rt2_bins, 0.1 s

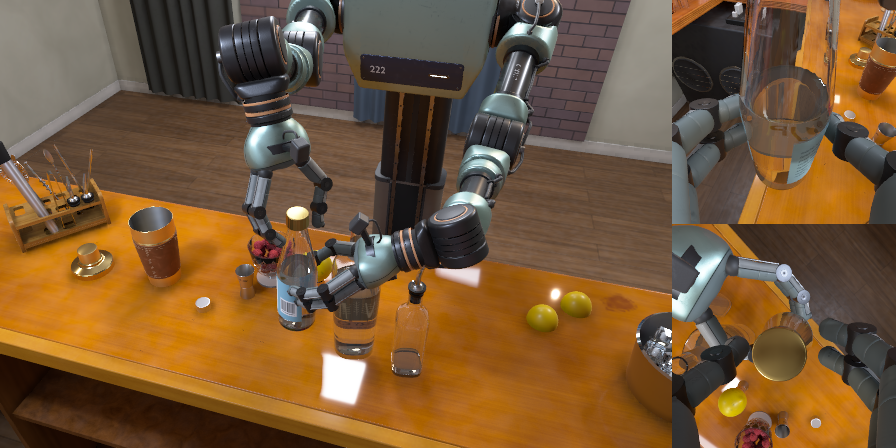R 732 -60 372, 21 27 -94, 77 -64 -1, 50, tips 0 -34 146, 12 33 147, -12 33 147. L 731 -52 273, 21 -90 -39, -97 -23 0, 51, tips 0 35 145, 12 -33 146, -12 -32 146. Camera 1269 147 815, -76 -21 -61, -27 96 1

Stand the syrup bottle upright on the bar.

0 128 128 128 128 128 128 153 128 128 128 128 128 128 128 128 128 128 128 128 128 128 128 182 128 128 128 128 128 128 128 128 128
